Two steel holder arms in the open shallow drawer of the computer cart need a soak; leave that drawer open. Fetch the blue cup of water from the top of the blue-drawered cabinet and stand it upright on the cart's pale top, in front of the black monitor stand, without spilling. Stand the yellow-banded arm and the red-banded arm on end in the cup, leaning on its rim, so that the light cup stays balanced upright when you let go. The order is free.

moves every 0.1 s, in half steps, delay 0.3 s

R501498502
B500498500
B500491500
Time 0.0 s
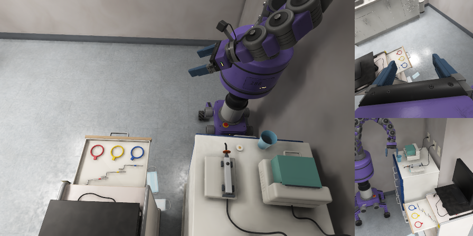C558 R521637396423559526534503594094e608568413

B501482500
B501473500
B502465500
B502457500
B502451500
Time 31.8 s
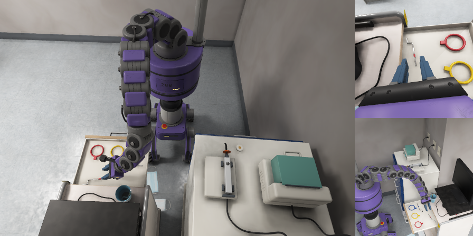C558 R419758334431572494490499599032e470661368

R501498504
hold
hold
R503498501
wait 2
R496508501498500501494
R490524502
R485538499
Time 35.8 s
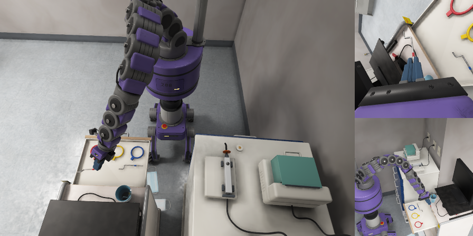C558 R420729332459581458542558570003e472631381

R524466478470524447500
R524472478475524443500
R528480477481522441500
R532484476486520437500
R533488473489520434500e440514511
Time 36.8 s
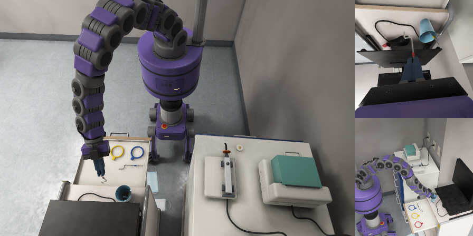C558 R431715319514573433598497517003e440617388

R521492482498516454500
R515494488499512468500
R510492492498506484500
hold
hold
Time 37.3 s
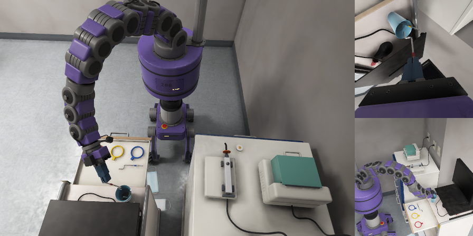C558 R438715313536559428586449500003e430626388

hold
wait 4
R501510504503498501500
R499528504504498501500
R499544504504498501500
R500556506
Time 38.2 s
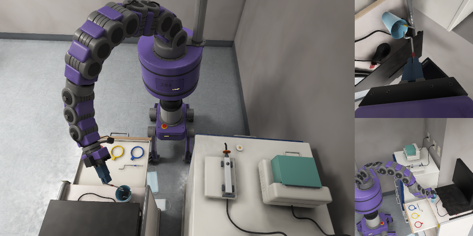C558 R438715312537558427584445499003e429628388

R501560504502500499500
R501556502
R503548501
R503538503
R503524503
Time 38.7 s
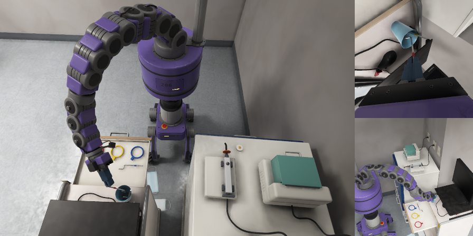C558 R437730312539560430583445499003e426642386

R503516503
hold
hold
hold
R503498503500500500514
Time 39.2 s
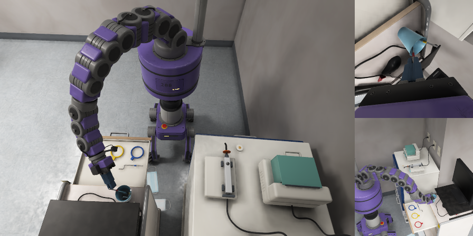C558 R437738312538560430583445499003e425648386

hold
hold
hold
R499490509
R492480520
R484462533500500500540
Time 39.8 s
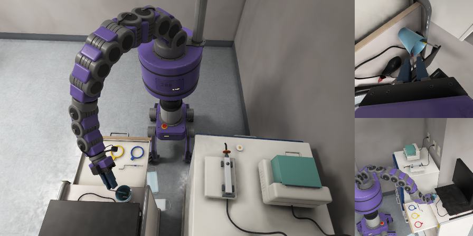C558 R438738313538560430583445499017e425648385

R480442544500500500540
R479420537500500500540
R486404526500500500540
R494398513500498500540
R499406504500498500540
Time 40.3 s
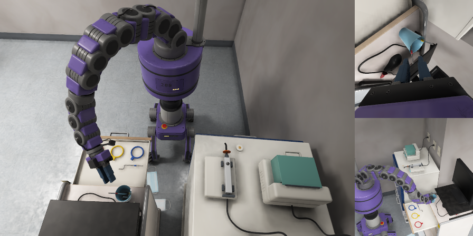C558 R434731319538560429583445499029e423640390

R500426500500498500538
R503452501500500500500
R503472501
R503486501
hold
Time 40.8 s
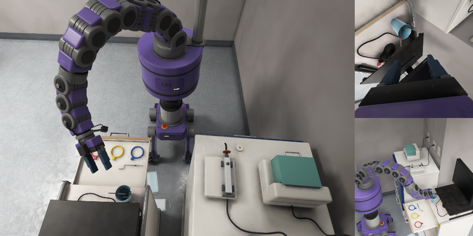C558 R432707322538560430584445499078e426618395

hold
hold
hold
hold
hold
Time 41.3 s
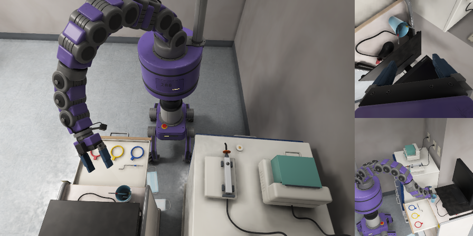C558 R432704322538560430583445498094e426617396

hold
hold
hold
hold
hold
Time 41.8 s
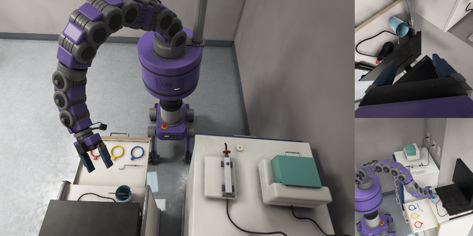C558 R432704322538560430583445498094e426617396

hold
hold
hold
hold
hold
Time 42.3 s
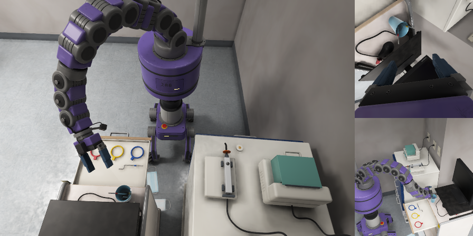C558 R432704322538560430583445498094e426617396

done
